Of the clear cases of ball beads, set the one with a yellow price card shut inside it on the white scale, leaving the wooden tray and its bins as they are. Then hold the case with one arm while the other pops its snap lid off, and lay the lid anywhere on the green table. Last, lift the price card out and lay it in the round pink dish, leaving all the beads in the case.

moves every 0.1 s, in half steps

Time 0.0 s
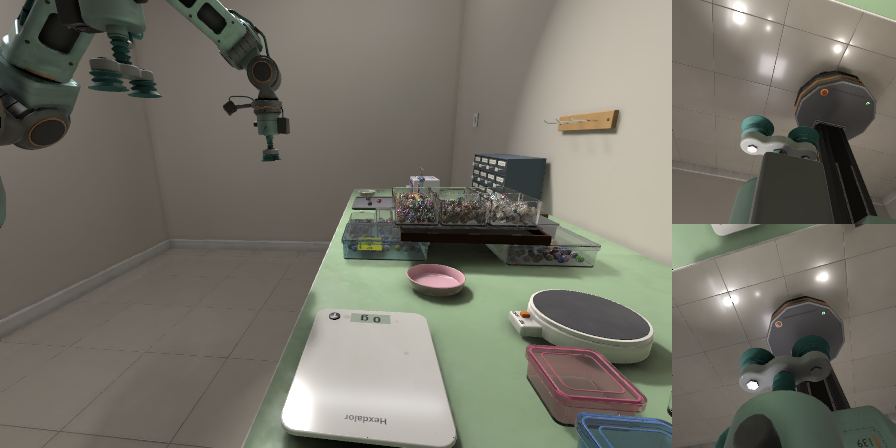C515 R446491335500600500486500401040e398420282 L461515441500600501487500401040e418424390

hold
R500504500 L500504500
R500516500e500516500 L500516500e500516500
R500532500e500534500 L500532500e500534500
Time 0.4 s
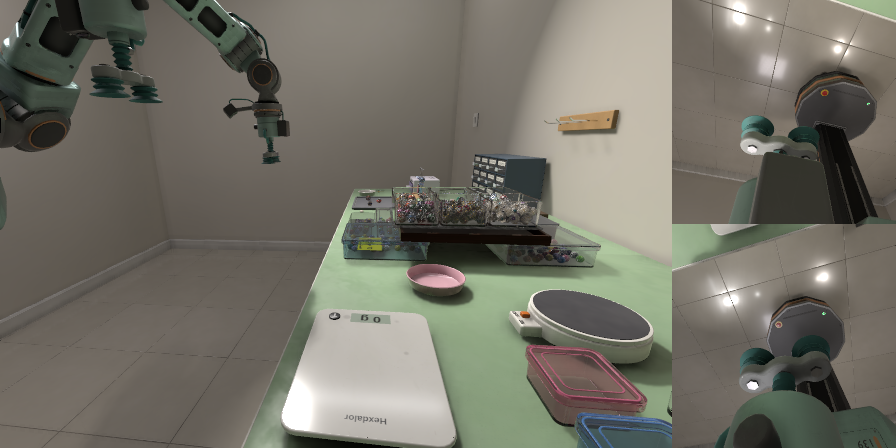C515 R446494335500600500486500401040e398421282 L461517441500600500487500401040e418425390

R500546500e500544498 L500546500e500544500
R500552500e503546497 L500552500e504546499
R500550500e502544499 L498550500e504546499
R500542500e500542500 L500542500e500542500
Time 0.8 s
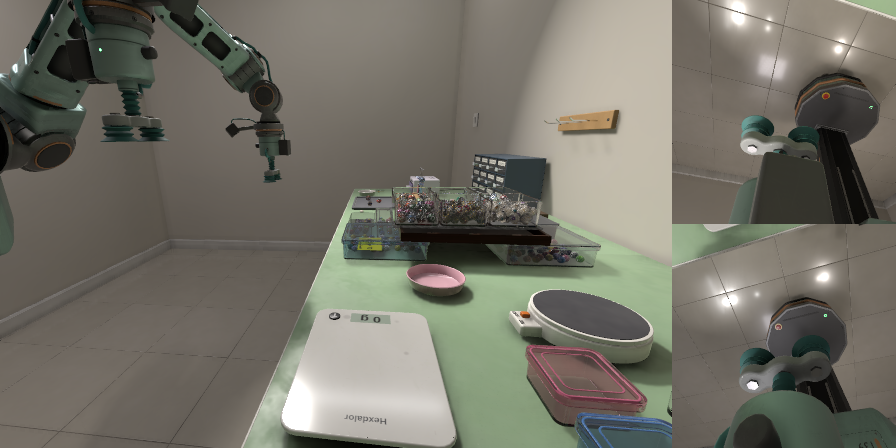C515 R446504335500600500487500401040e399431282 L461528441500600500487500401040e419435390

R498538500e500542500 L500538498e498540500
R498540500e500542498 L500540500e500542500
R500542500e500542500 L500540500e500542500
R502538500e498540501 L500538500e498540500
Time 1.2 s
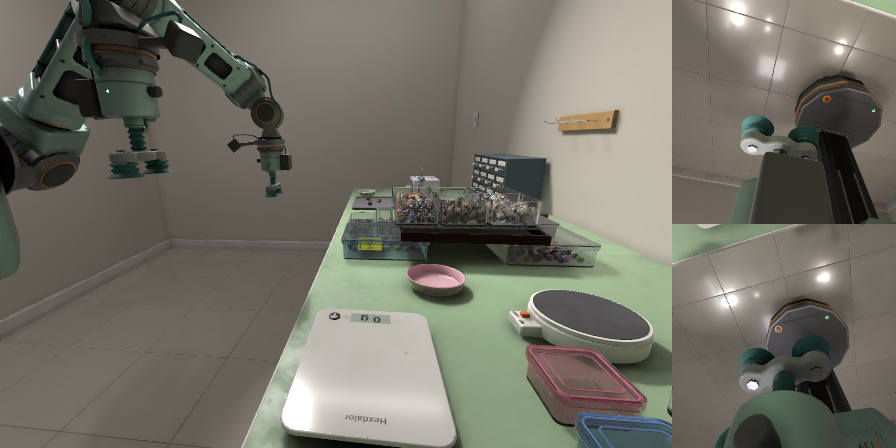C515 R446512335500600500487500401040e399440282 L461536441500600500487500401040e419444390

R500528500e493536502 L500530500e494536499
R498514500e493522502 L498514500e494522501
R498504500
hold
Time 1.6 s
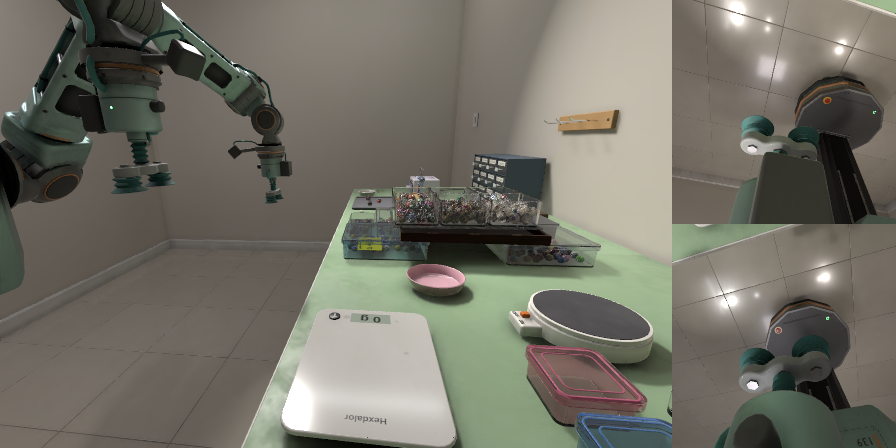C515 R446516335500600500486500401040e398445282 L461539441500600501487500401040e418449390

hold
hold
L518504502
L538504503
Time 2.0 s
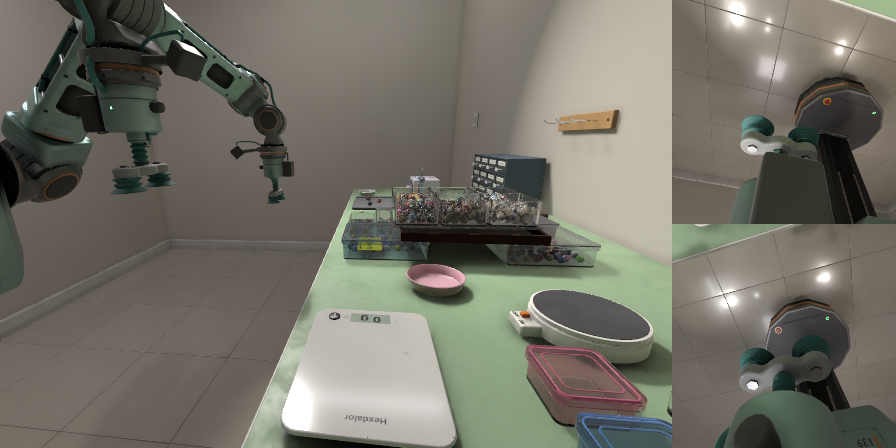C515 R446516335500600500486500401040e398445282 L463540441500600501487500401040e418449390

L562506507
L581508508
L593510508
L598510510
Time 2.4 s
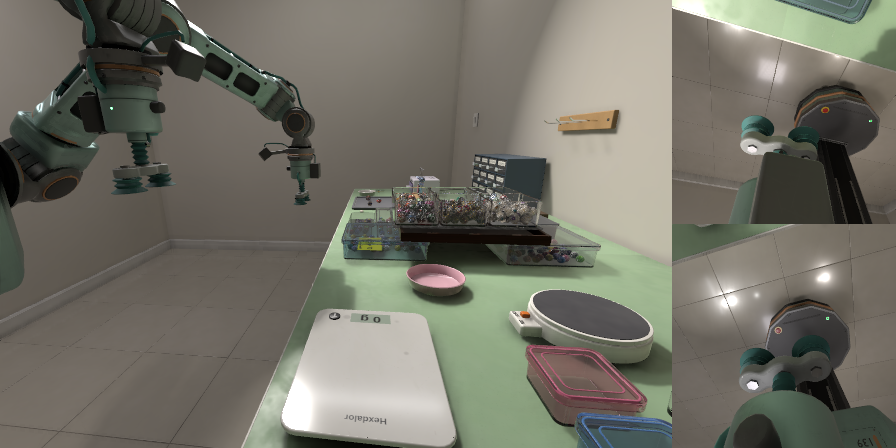C515 R446516335500600500486500401040e398445282 L481542442499600501487500401040e424455399

L598510510
L598510510499502498500
L595510509
L588510509
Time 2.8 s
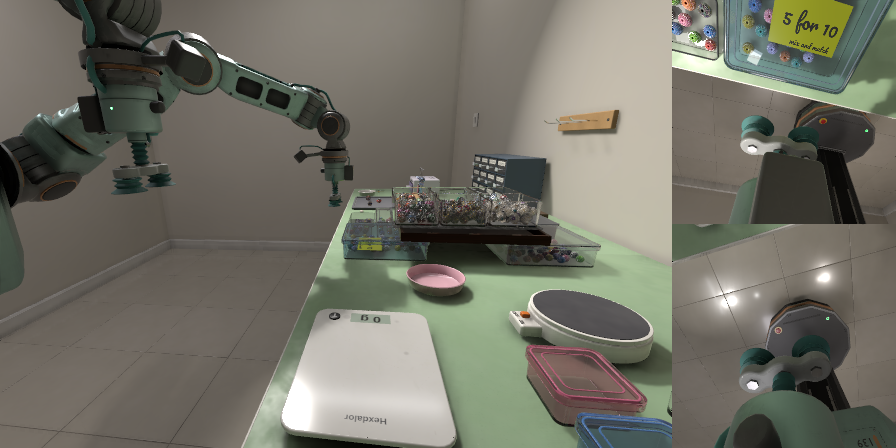C515 R446516335500600500486500401040e398445282 L499543444499600500487500401040e432467414

L568508507
L546504505
L522500501
hold
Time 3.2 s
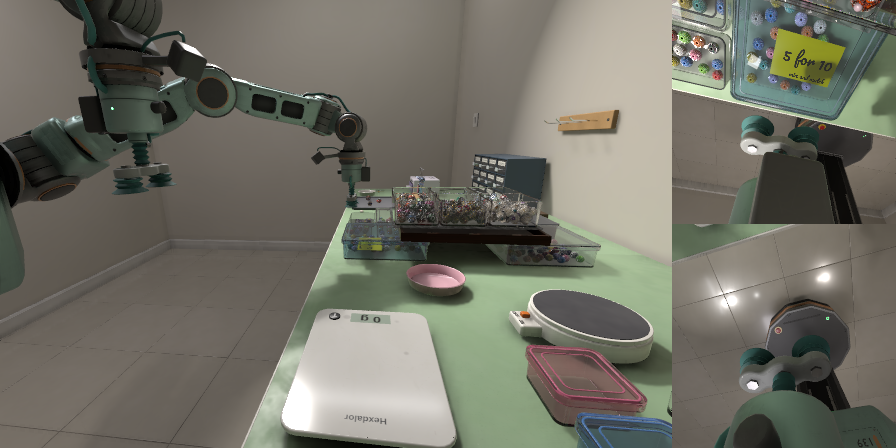C515 R446516335500600500486500401040e398445282 L510544446500600500487500401040e435477422

L500500498
hold
L502504500500500500460
L507516498
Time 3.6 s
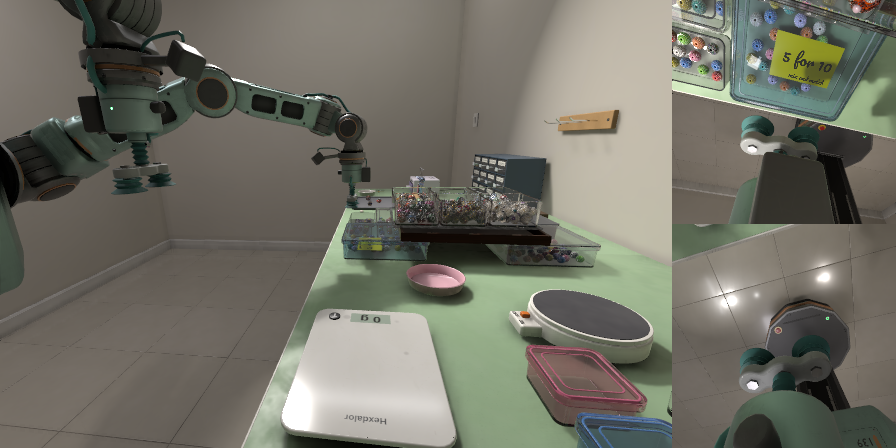C515 R446516335500600500486500401040e398445282 L510545446500600500487500401040e436478422

L512530493
L515542491
L515548491
L510540492
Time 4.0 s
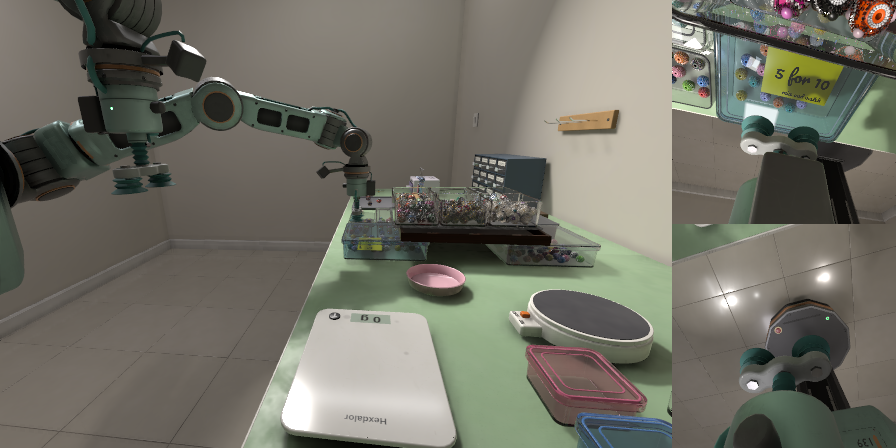C515 R446516335500600500486500401040e398445282 L513554444500600500487500401000e438484422

L507528496
L502524499
L500524500
L498524500
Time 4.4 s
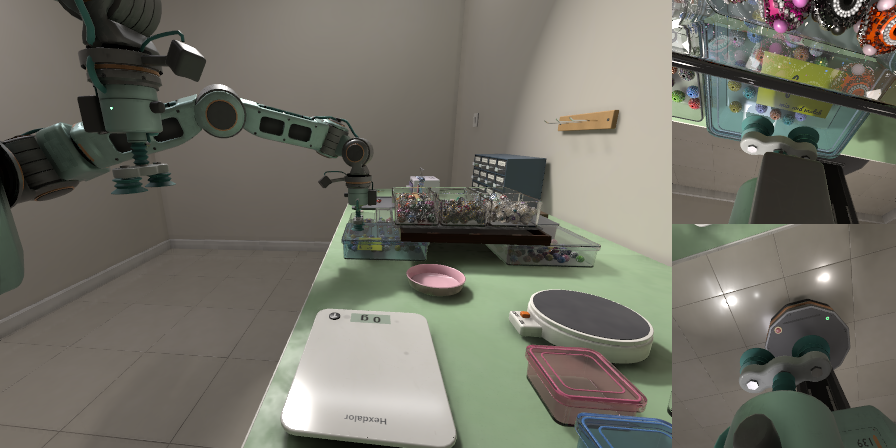C515 R446516335500600500486500401040e398445282 L514560444500600500487500401000e440488422

L500520500
L500512500
hold
hold
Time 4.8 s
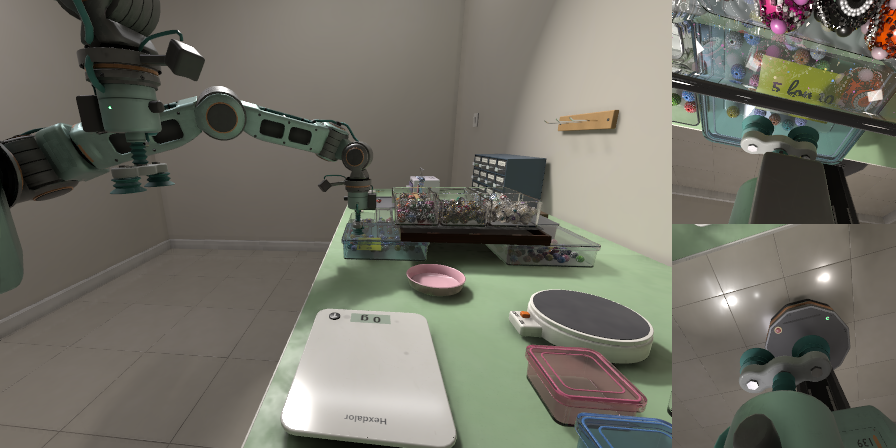C515 R446516335500600500486500401040e398445282 L513561443500600500487500401000e440489421

hold
hold
R510508494499498494500 L485504501
R520518486501494486500 L470504503
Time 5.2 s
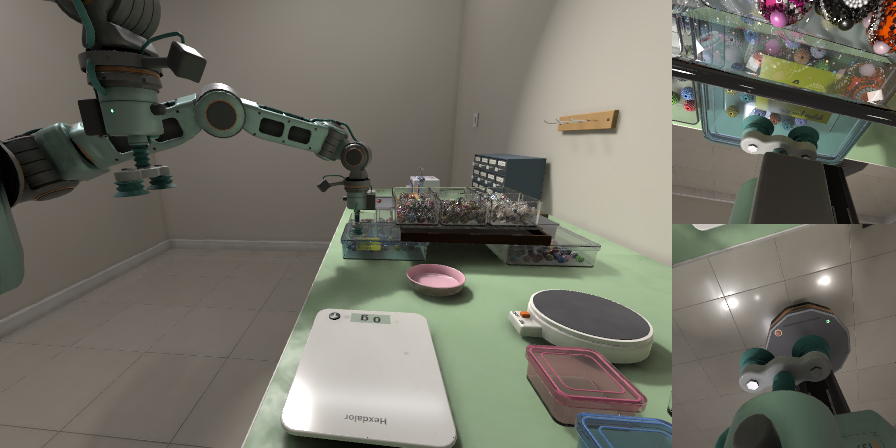C515 R447517334503600500488500401040e398445281 L512561443500600500487500401000e440488421

R529530476501492478500 L451504506
R536538472501490469500 L440504510
R541542469502488466500 L435504513
R543542467502486466500 L435504513
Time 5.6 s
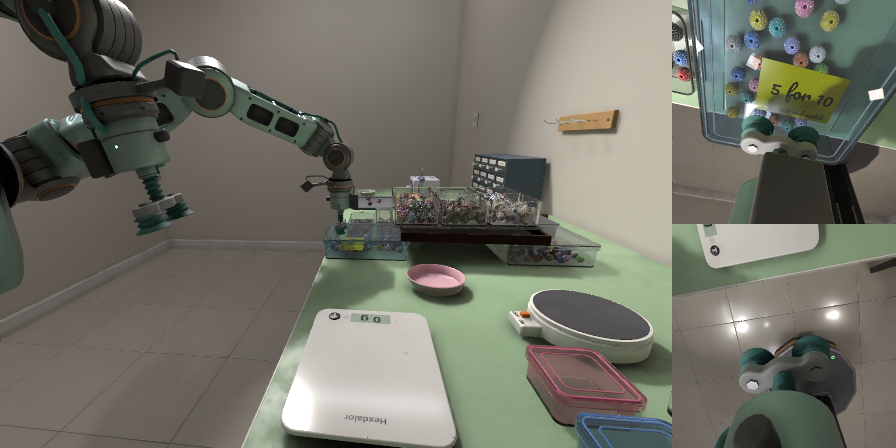C515 R454525328522598502495503400040e400447273 L502561445501600500486500401000e437477414

R543544467500486465500 L436502511
R543544467501488463500 L438498507e490470467
R543544467503488464500 L447480497
R544544465502486466500 L461458482
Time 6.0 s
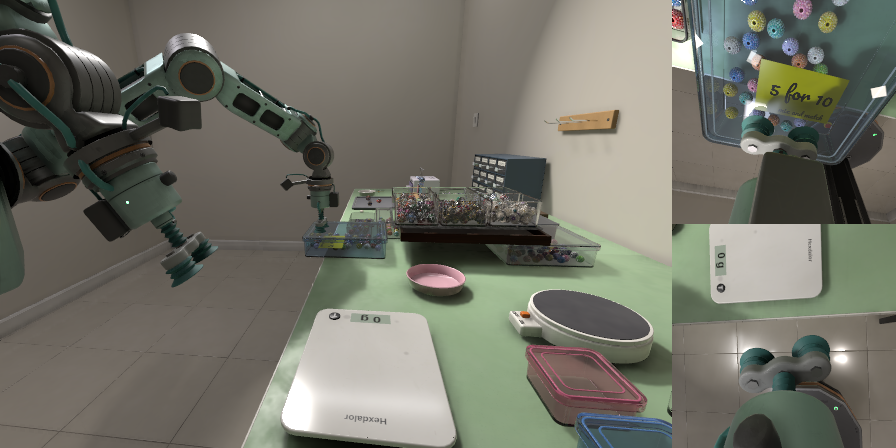C515 R465536321548587507507504400040e402450265 L489559445500600500487500401000e434470407

R542544463502486466500 L473436460500498500500
R541544467503486464500 L481426442
R537544474501486463500 L493444420500496498500
R532546485501488463500e531546475 L504472402500492500500
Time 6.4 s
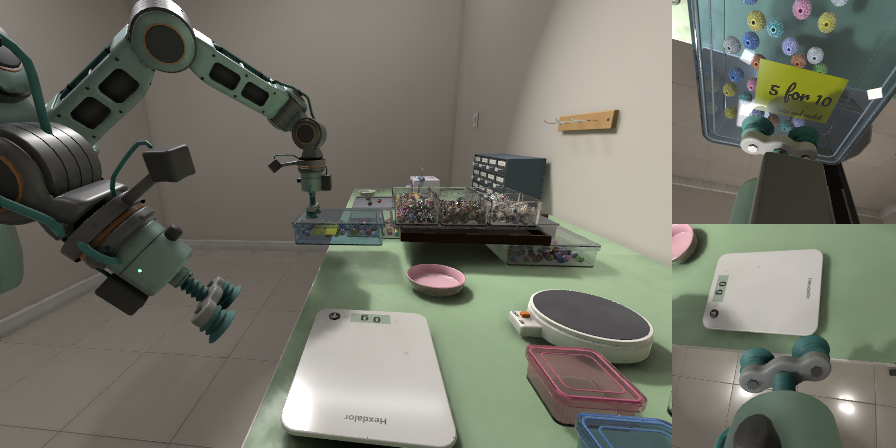C515 R473545314568572514518501402040e407457258 L486547431500600500489500401000e428460397

R524542496503492464500 L510490393500490500500
R516536502505494464500 L510496391498490500500
R508530510507496463500 L508498391499490498500
R502526515509500463500 L506498392499492498500
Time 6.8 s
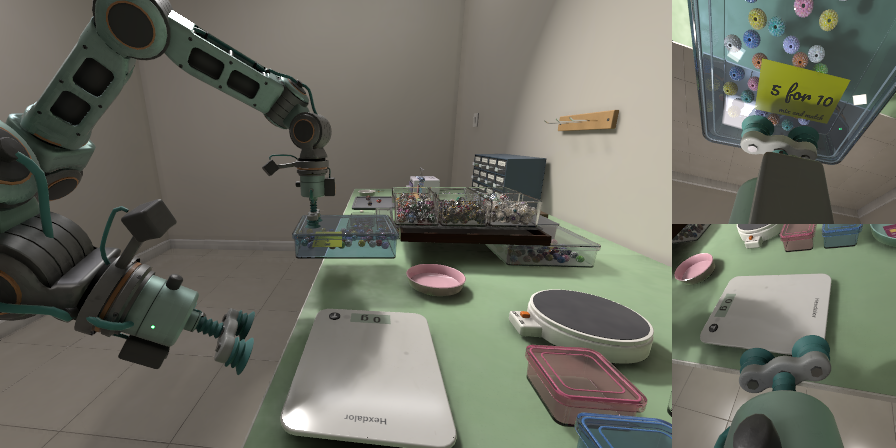C515 R476553315584551519522500402040e414467257 L488547407500600500497500400000e425457384

R500526518509500463500 L506498392499492498500
R499528522509500463500 L506500392498492500500
R496528526509500463500 L504500394500490500500e489504452
R493528527507500463500 L504500394500490498500
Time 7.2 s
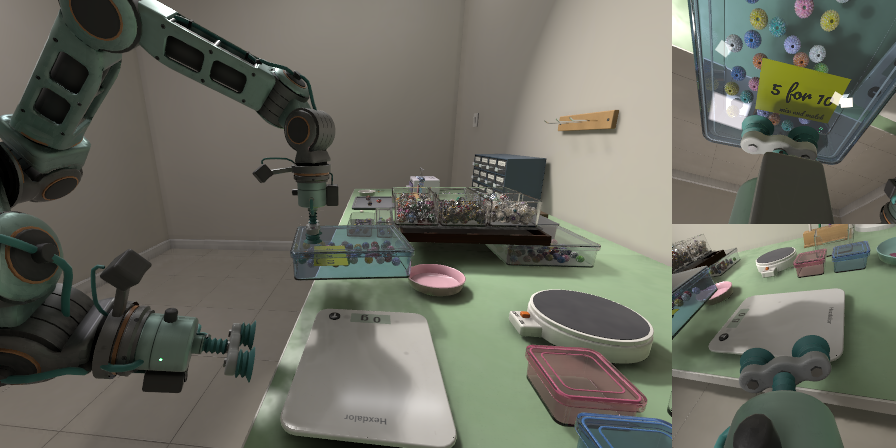C515 R476559320594525521522500402040e421477263 L489547384499600500504501400000e422457374

R493526527507500463500 L502500393499492498500
R493524527508500467500 L502500393499492498500
R495516521507500473500 L502498393500492498500e491504477
R497512514504500483500 L504500392500492498500e497508481
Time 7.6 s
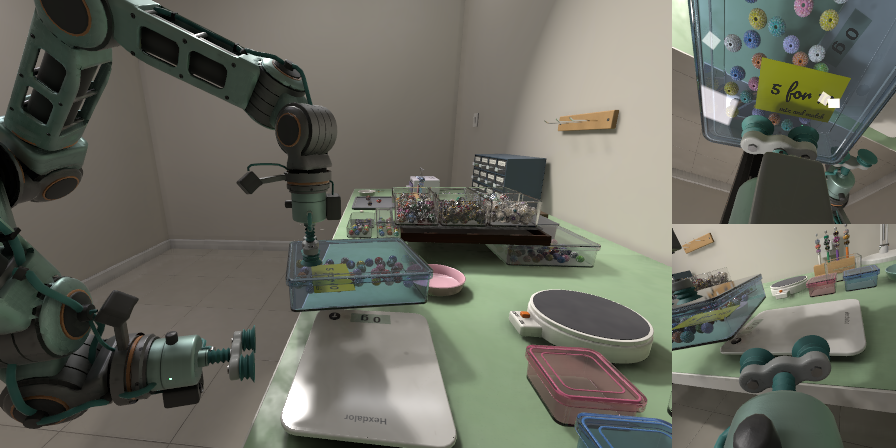C515 R475563325598503522522500402040e425484281 L490548361499600501511501401000e420459367

R499506506502500490500 L503498389499492498500e500510484
L502500391499492498500e504512484
L503500396499492498500e506518483
L502500402500492498500e509522482
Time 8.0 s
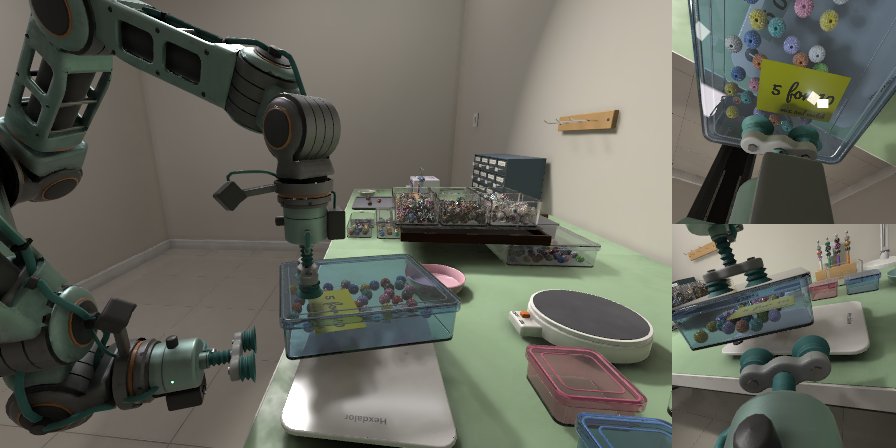C515 R474564326598500522522500402040e426486284 L491548338499600500518500402000e421462364

L501500414500494498500e508522483
L501498428499496498500e508522483
L503498447499496498500e505518487
L500498465e504512491
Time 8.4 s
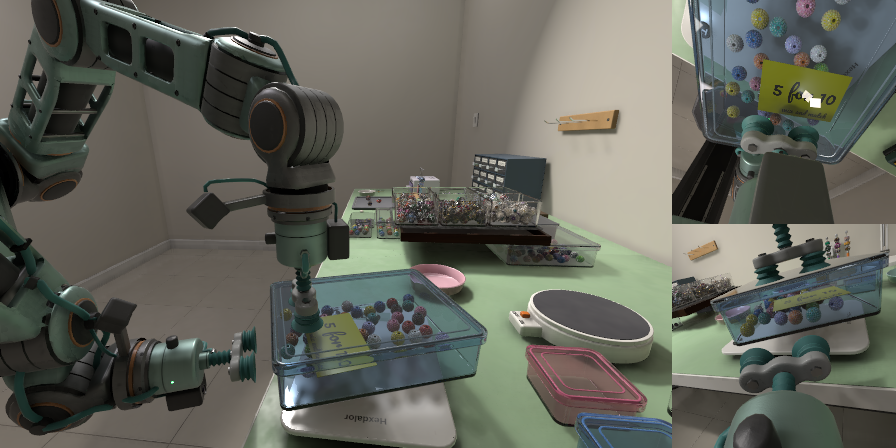C515 R474564326598500522522500402040e426486284 L491548324499600500521500402000e423468360

L500498484
L499498494
hold
hold
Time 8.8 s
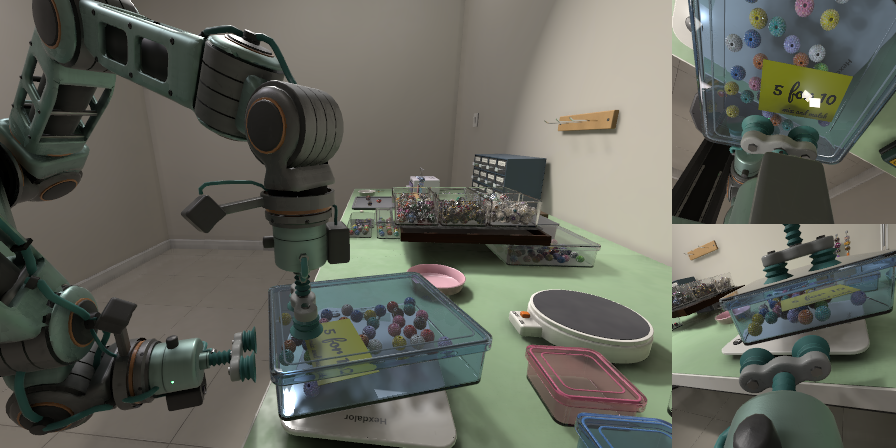C515 R474564326598500522522500402040e426486284 L491548322500600500521500402000e423469360

hold
hold
hold
hold
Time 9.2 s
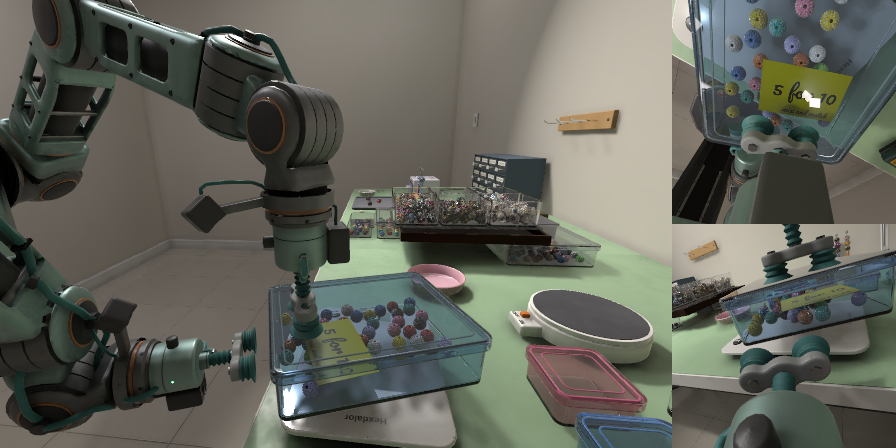C515 R474564326598500522522500402040e426486284 L491548322499600500521500402000e423468360

hold
R500500500500500500460 L500510500
L500522500
L500526500
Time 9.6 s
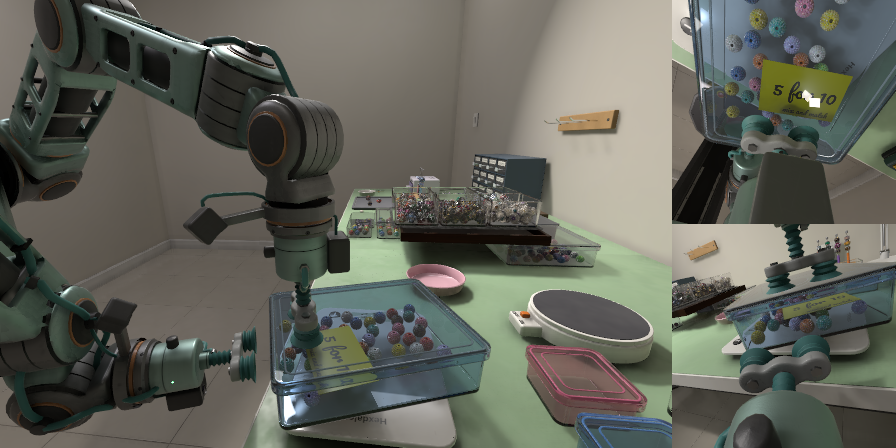C515 R475564326598500522522500402000e426486284 L491551322499600500521500402000e424470360

L500524500
L498520500
R500500500 L500516500501500496500
R510504500 L500512500
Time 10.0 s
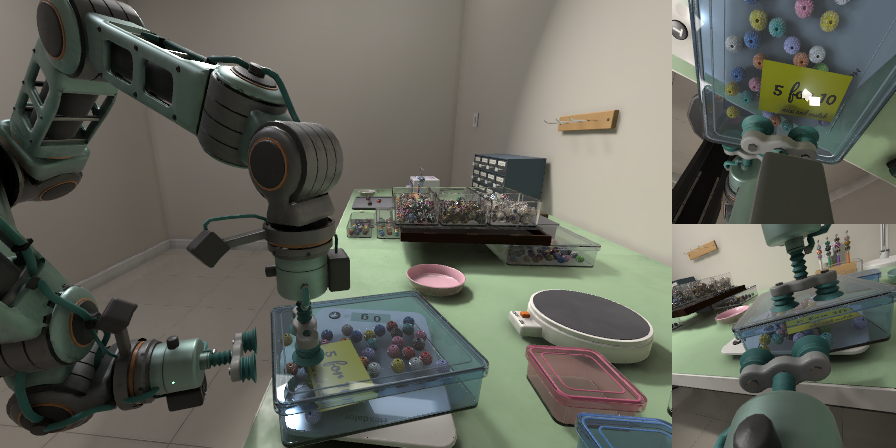C515 R475564326598500522522500402000e426486284 L491556322501600500521500402000e425472359

R520510501 L500512500
R522510501
R520508501
R520506503
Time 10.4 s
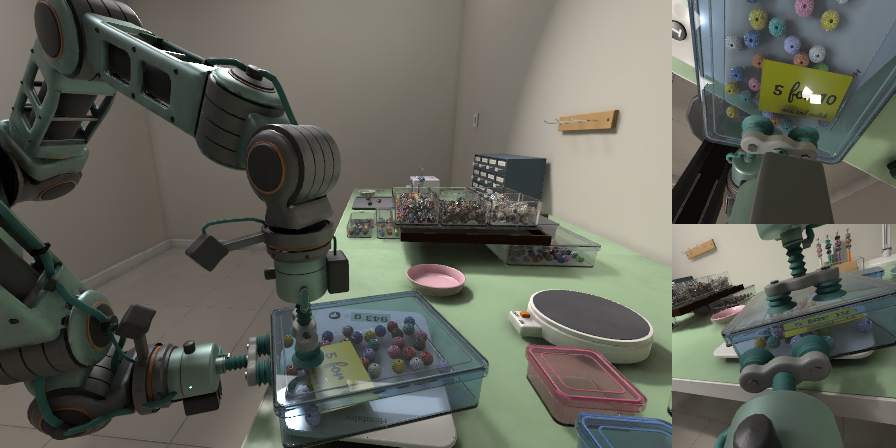C515 R479566326598500522522500402000e426488287 L491556322501600500521499402000e425472358

R516502504
R508502502 L500508502
hold
hold
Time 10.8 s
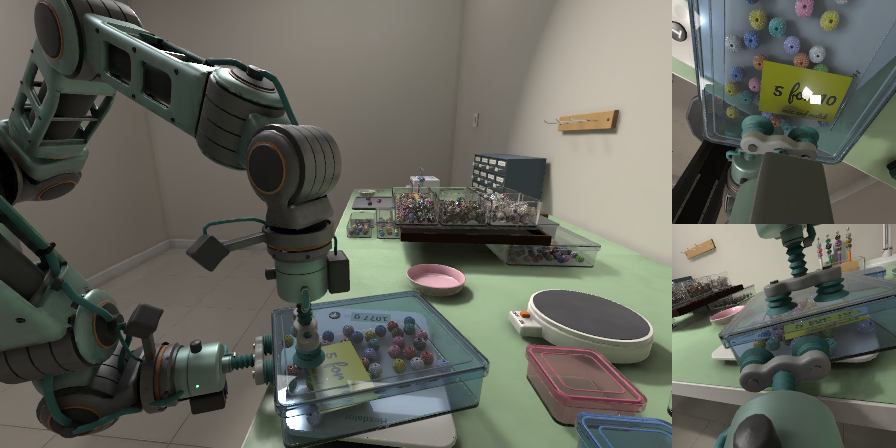C515 R480566326598500522522500402000e426488287 L491556322501600500521499402000e425472358

L498510500500500502530
hold
hold
hold
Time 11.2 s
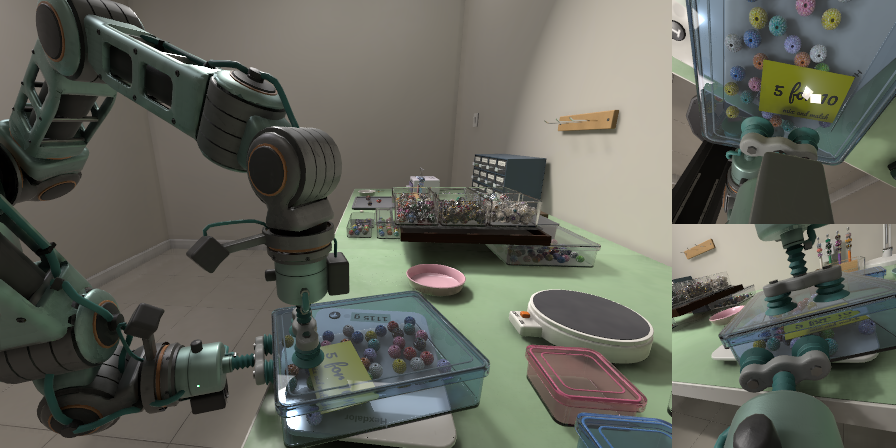C515 R481566326598500522522500402000e426488287 L491557322501600500521500402040e425472358

hold
hold
L499492504
L497476512498500500500
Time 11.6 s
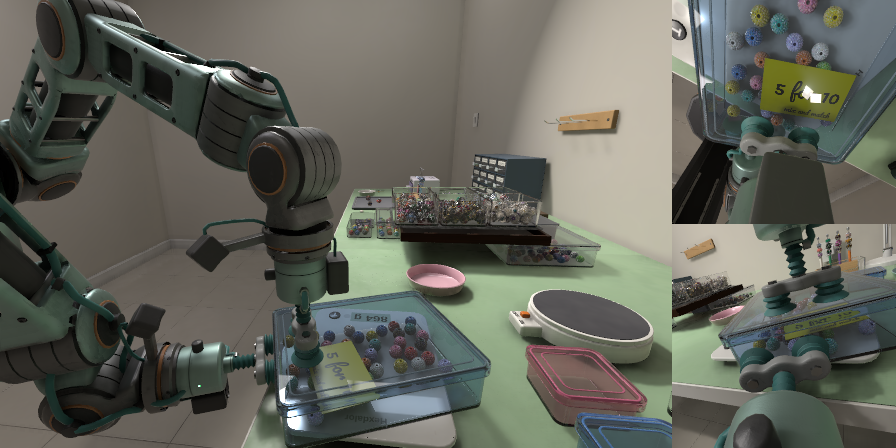C515 R481566326598500522522500402000e426488287 L491556323500600499521499402040e425472359

L491472537490500498500
L480482571478500497500
L472494596468500494500
L468498605467500494500
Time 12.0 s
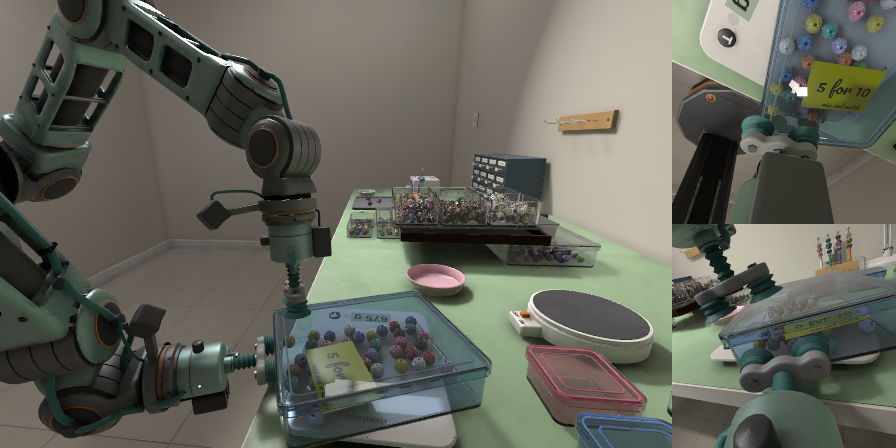C515 R481566326598500522522500402000e426488288 L486553338504598482521482404040e423459372

L468502595468500494500
L475512576474500496500
L484528548482500498500
L495544521
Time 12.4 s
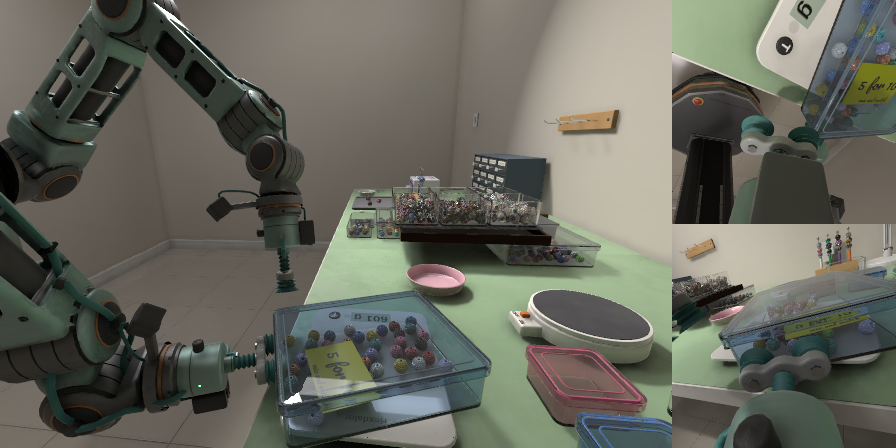C515 R481566326598500522522500402000e426488287 L481556352508594467520466408040e422453390

L500548502
L502540492
L503528488
L505512487
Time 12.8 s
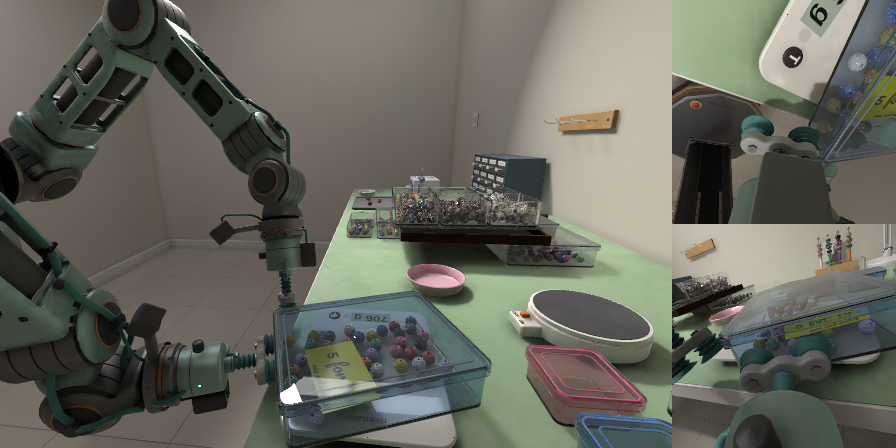C515 R481566326598500522522500402000e426488288 L482565351507594466520466408040e426458389

L503500486
L503492488
L502488492
L501486494
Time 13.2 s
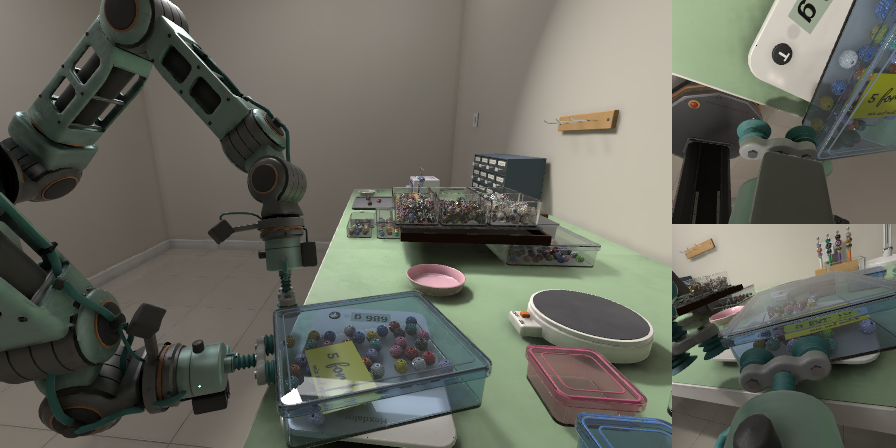C515 R481566326598500522522500402000e426488288 L482563349507594467520466408040e426458388

L501484494
R500504500 L501484496
R500506502 L501484494
L501482494
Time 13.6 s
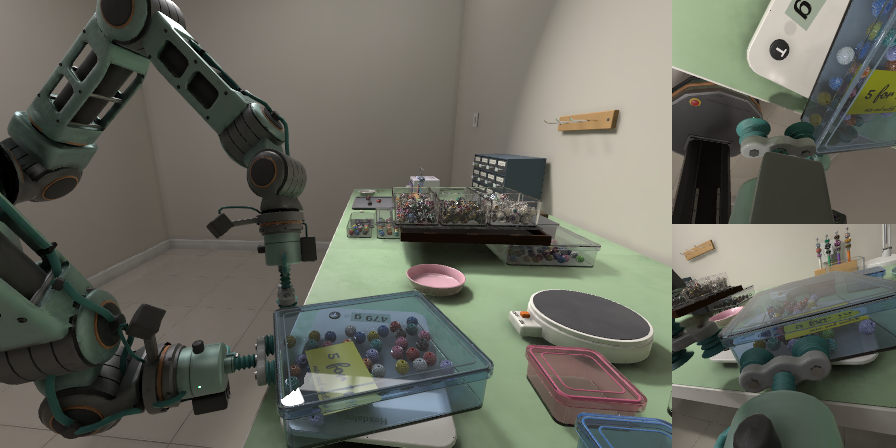C515 R481566326598500521521501402000e426488287 L482561349507594468521467408040e425457388

R499510504 L503478495
R499512504 L503474495
L501482494
hold
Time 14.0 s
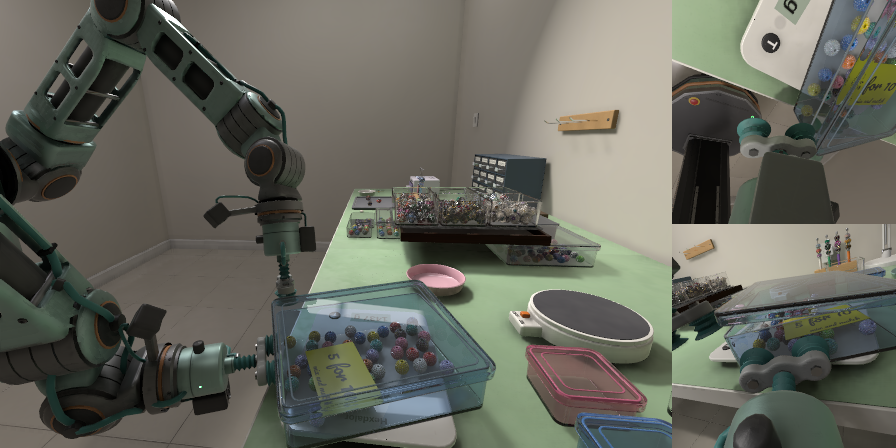C515 R481566326598500521521500402000e426488287 L482557348507594467520466408040e424455388

R500512502
hold
hold
R500510502
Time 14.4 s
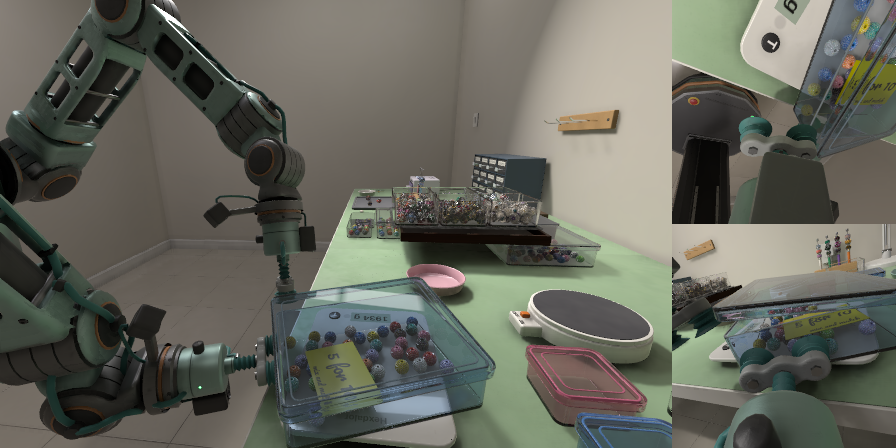C515 R481566326598499521521500402000e426488288 L482557348507594466520466408040e424455389

L504502501
L506502501
hold
hold
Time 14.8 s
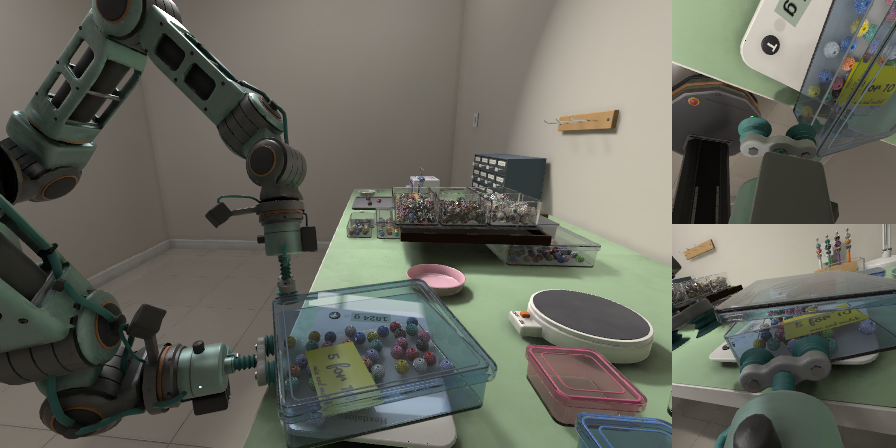C515 R481566326598500521521500402000e426488288 L482557348507594466520466408040e424455389

hold
R500506502 L501512506500500500460
R500502502 L499520512
L497514520
